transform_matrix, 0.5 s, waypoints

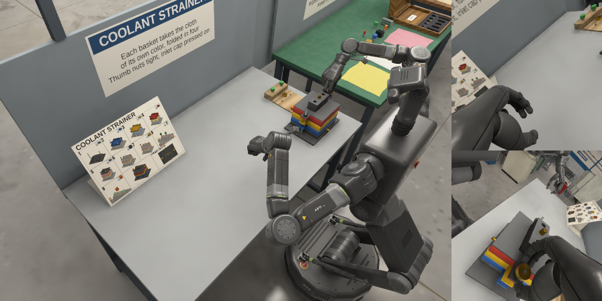R 413 -288 166, 0 1 -100, -2 100 1, 34, tips 15 22 124, 24 72 125, 6 71 125, -10 40 66, -22 39 60. L 397 280 163, -1 -9 -100, -99 17 0, 28, tips 15 -25 124, 24 -68 125, 6 -69 125, -10 -40 66, -22 -39 59. Base. Camera -93 1021 1188, 45 -48 -75, -73 -68 0
right matrix: -1.000 -0.019 0.002 0.413 -0.019 1.000 0.005 -0.288 -0.002 0.005 -1.000 0.166; gripper: 0.034; thumb: 0.015 0.022 0.124; index: 0.024 0.072 0.125; middle: 0.006 0.071 0.125; ring: -0.010 0.040 0.066; little: -0.022 0.039 0.060
left matrix: -0.168 -0.986 -0.013 0.397 -0.982 0.168 -0.090 0.280 0.091 -0.002 -0.996 0.163; gripper: 0.028; thumb: 0.015 -0.025 0.124; index: 0.024 -0.068 0.125; middle: 0.006 -0.069 0.125; ring: -0.010 -0.040 0.066; little: -0.022 -0.039 0.059
base: 0.000 0.000 0.000

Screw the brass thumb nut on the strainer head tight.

right matrix: -0.931 -0.366 0.004 0.414 -0.366 0.931 -0.001 -0.286 -0.004 -0.003 -1.000 0.160; gripper: 0.035; thumb: 0.014 0.022 0.124; middle: 0.006 0.072 0.126; little: -0.021 0.039 0.060
left matrix: -0.168 -0.986 -0.014 0.397 -0.981 0.169 -0.092 0.280 0.093 -0.002 -0.996 0.163; gripper: 0.029; thumb: 0.015 -0.026 0.124; middle: 0.006 -0.068 0.125; little: -0.021 -0.039 0.059
